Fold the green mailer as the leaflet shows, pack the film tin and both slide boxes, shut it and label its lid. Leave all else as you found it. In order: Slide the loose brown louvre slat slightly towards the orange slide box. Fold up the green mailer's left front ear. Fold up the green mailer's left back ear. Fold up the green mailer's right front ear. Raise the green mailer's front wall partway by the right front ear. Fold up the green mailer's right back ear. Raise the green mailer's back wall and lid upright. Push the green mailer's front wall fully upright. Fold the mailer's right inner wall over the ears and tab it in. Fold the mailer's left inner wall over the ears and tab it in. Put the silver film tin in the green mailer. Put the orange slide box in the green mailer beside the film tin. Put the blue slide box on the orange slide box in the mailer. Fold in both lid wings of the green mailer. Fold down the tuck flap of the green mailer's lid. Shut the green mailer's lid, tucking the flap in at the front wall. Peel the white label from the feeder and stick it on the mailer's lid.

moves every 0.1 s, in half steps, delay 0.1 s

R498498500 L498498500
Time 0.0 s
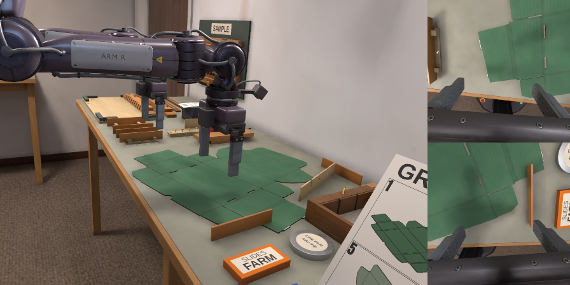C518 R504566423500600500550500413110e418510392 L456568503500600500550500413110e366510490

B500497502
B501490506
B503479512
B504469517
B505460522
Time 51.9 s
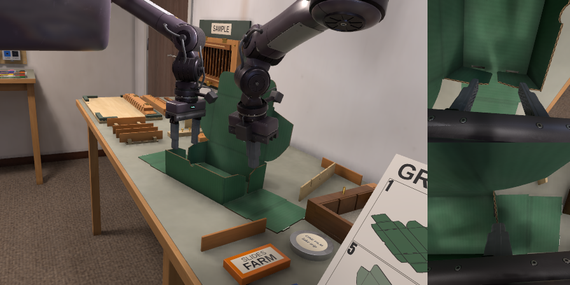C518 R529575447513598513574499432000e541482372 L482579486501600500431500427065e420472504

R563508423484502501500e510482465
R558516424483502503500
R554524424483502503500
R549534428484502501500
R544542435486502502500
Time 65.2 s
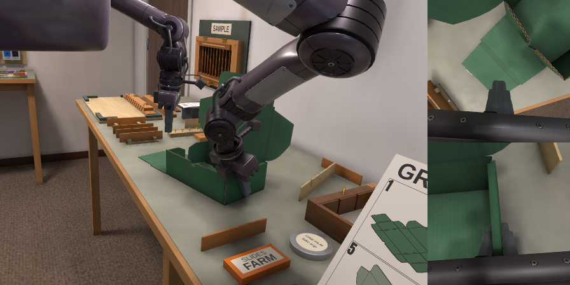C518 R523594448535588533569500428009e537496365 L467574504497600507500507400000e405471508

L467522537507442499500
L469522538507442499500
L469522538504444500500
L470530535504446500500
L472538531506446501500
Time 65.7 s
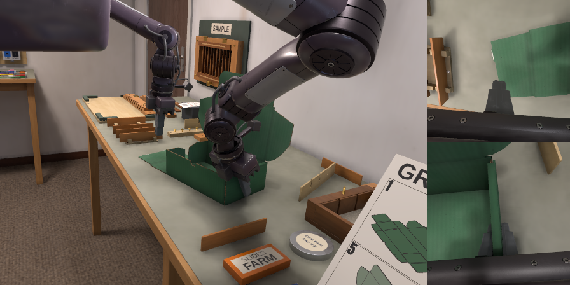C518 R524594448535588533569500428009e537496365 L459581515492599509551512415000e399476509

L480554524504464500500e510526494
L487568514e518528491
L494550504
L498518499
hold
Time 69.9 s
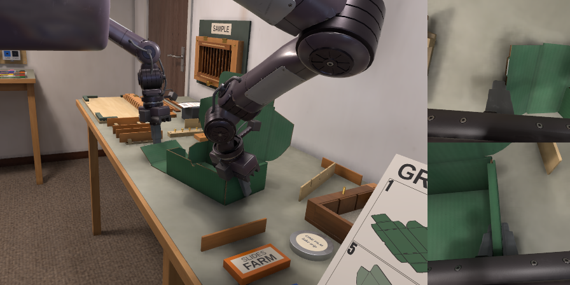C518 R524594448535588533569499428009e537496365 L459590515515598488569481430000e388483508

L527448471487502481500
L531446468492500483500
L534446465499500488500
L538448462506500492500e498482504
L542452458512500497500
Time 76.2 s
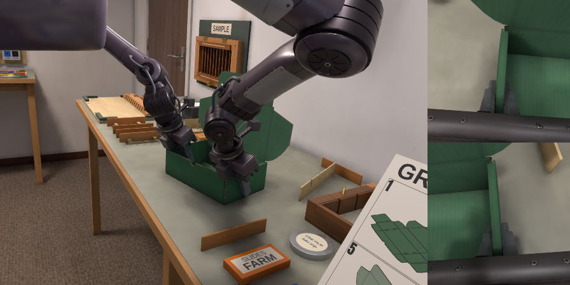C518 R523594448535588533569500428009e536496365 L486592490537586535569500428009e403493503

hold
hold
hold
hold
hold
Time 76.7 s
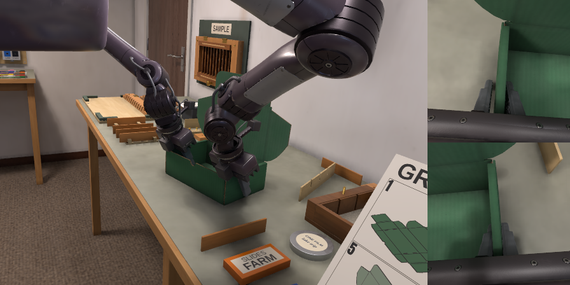C518 R523594448535588533569500428009e537496365 L485594489535587533569500428020e403494503

hold
R504504502504498495515 L500514504504498497504
hold
hold
L503514504
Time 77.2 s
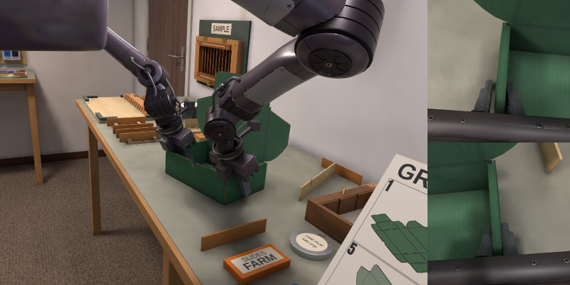C518 R523593448535588533569500428016e537496365 L485594489535587534569500428024e403494503

R502506501
R502500501 L501506503
R502488501e504490500 L501494503
R494462493e508484493 L495470496
R481434484e509482480 L485440484
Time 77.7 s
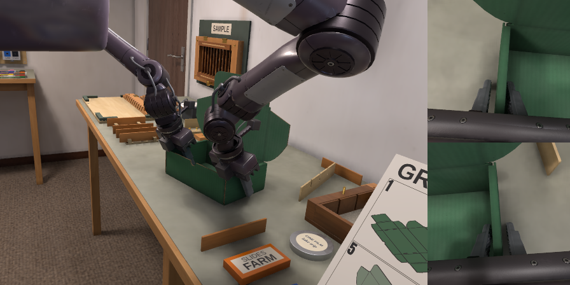C518 R524593448536587534569500428024e537496365 L485593490535587534569500428024e403494503

R472420476e508482477 L474422475
R469420472500500500540 L471416473501500498503
R495438458496500503540 L479426488496514503500
R536462437491502509540 L491438515491536509500e467446518
R562482421487502514540 L498442532489548515500
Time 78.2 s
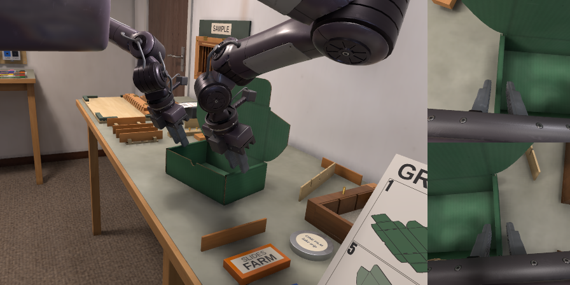C518 R519574441535587534570500428024e540491357 L480575485537587532566500425024e395488506

R566490416487500514540 L498442532488552516500
R562502414487500514540 L496442531488554516500
R558516415487500514540 L494442531489552515500
R558528415485500513533e491474445 L495442533489552515500
R559532417485500513500e493474459 L495444533488552516500
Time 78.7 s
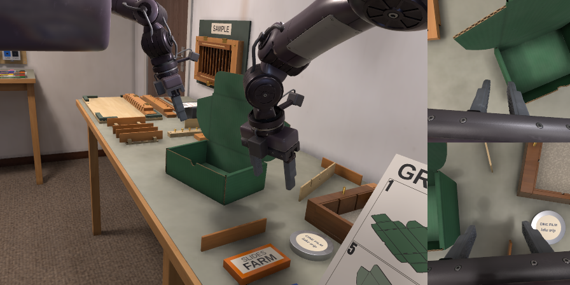C518 R536573419524594523569500428081e539481334 L479559494533594505524497403027e387474510

R561530418487500514500e489484466 L498448532488552516500
R559532417487500514500 L501454531487552514500
R541524436490500511500 L505464531489552504500
R516508470 L511474534495550487500
L515482538496548476500
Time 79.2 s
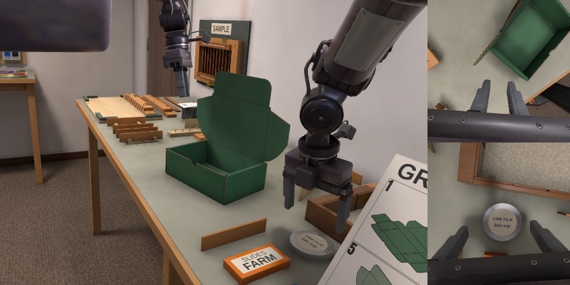C518 R552581398511599511569500428100e536476324 L480546504519597482476486404027e394466510

L518488542495548473500e513490500
L520494542497548474500
L523494540498548472500
L518496526499536479500
L506496510500516491500
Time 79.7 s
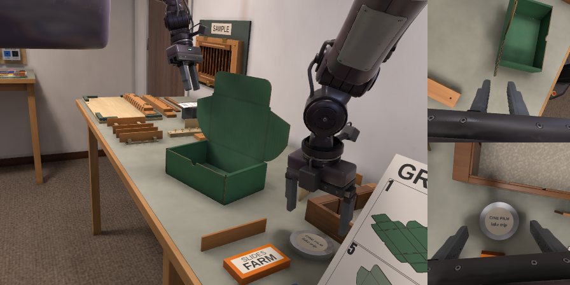C518 R552581397511599511569500428100e536476324 L485543515529590466434494426027e397464510

hold
hold
hold
L498500499
R500502500
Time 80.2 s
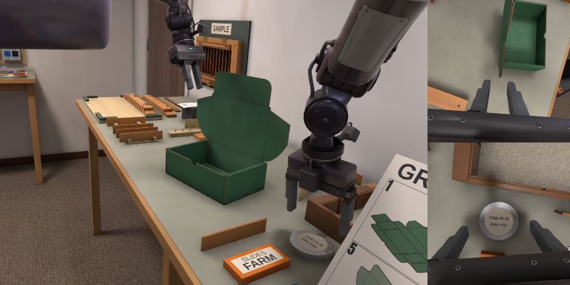C518 R552581397511599511569500428100e536476324 L487542516530588464428496430027e398464510

R498512499
R496526498498502499500
R496538498
R498544499
R498546499
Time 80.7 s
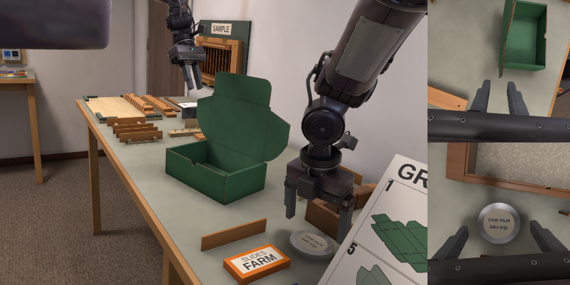C518 R552587397512599510569499427100e537478326 L487542516530588464428496430027e399464510

R498542499
R498524499
R498506499
hold
R496498498500500500481
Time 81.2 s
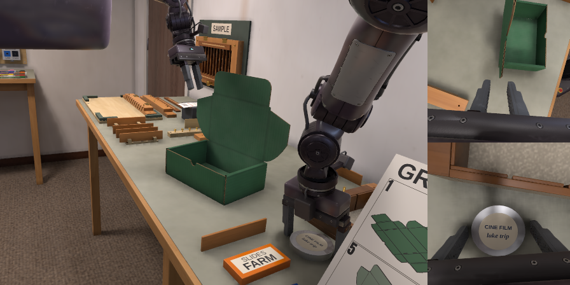C518 R552595397512599510569499427100e537482329 L487542516530588464428496430027e399464510

hold
hold
hold
hold
R498498499500500500497
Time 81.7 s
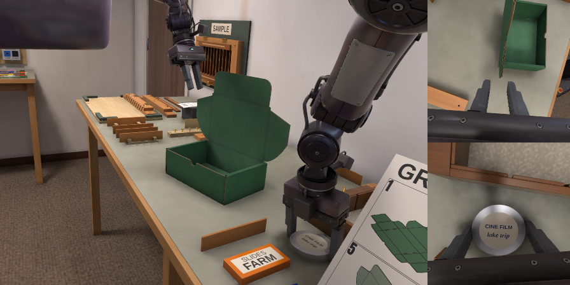C518 R552595397512599510569499427083e537482329 L487542516530588464428496430027e399464510

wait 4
L495500497
L494500499
hold
hold
R498496499
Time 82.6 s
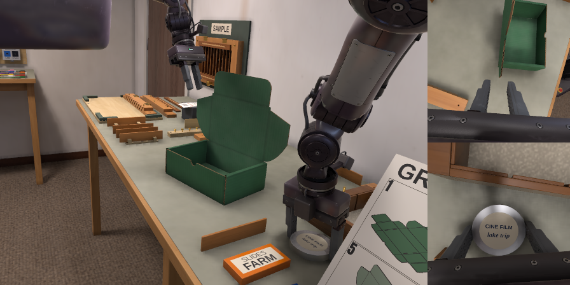C518 R552595397511599510569499427082e537482329 L486543516530588464428496430027e398464510

R498486499
R499470497
R498440499
R497414501
R495410506
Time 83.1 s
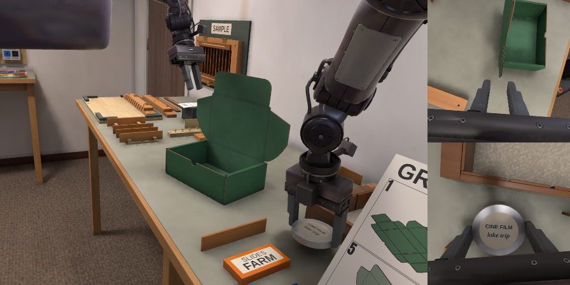C518 R552586397512599510569500427082e537479327 L486543516530588464428496430027e398464510

R491418518
R479440550
R464460580e528510568
R456476594e531512590
R451484594
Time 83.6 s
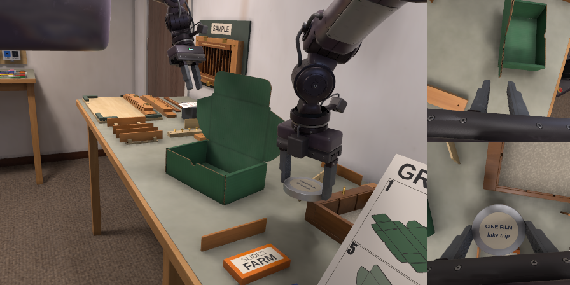C518 R547569410512599510569500427082e539476330 L486543516530588464428496430027e398464510

R443492588
R437494583
R433496581
R432498583 L497498496
R432500583e489512603
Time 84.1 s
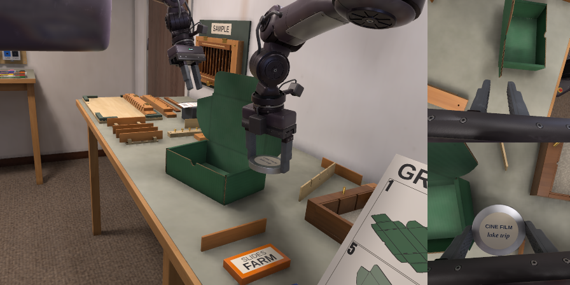C518 R531568434512599510569499427082e543481356 L486543516530588464428496430027e398464510

R430500582e485494606
R433500581e477492604
R433500581e466502599
R432498578e458508593
R432498578e451508590
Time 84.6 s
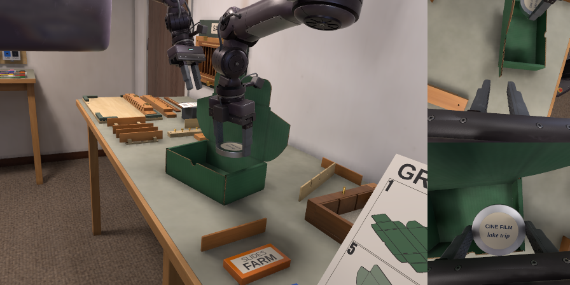C518 R512568457512599510569499427082e537482384 L486543516530588464428496430027e398464510

R434500579e443508588 L497498496500502500500
R439500573e444502576 L499498497
R462498544
R488496512
hold
